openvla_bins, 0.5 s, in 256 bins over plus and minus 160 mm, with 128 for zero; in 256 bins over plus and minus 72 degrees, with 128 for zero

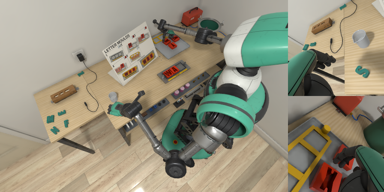R 211 -521 1278, 2 48 88, 76 -58 30, 68, tips 15 5 124, 24 89 125, 6 88 125, -10 40 66, -22 39 59. L -127 96 796, 1 49 87, 86 44 -25, 96, tips 15 12 123, 21 -106 124, 4 -106 125, -13 -107 122, -28 -104 102. Base. Camera 1713, -1 -48 -88

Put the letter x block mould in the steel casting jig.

129 134 140 128 128 127 181 128 128 128 128 128 128 128 128 128 128 128 128 128 128 128 128 128 128 128 128 128 255 128 128 128 128 128 128 128 128 128 128 128 128 128 128 128 128 128 128
